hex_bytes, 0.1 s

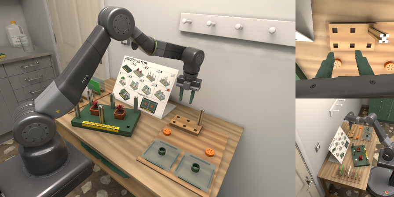R 212 434 756, 0 100 0, 89 1 -46, 42. Base. Camera 600, 2 50 87, 100 -4 0

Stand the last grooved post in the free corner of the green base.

84D9268097FF7F984A9F0800800800
